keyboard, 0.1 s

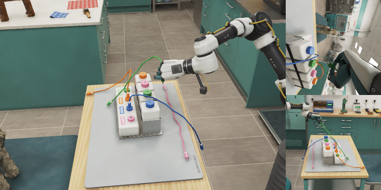R 61 615 1037, -37 55 74, -92 -10 -39, 3, tips 21 34 106, 18 57 108, 7 45 62, -11 43 56, -22 42 51. Base. Camera 1741, -2 57 82, 100 3 0

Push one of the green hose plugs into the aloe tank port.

> a7 f4 w4 i4 q1 j1 x3
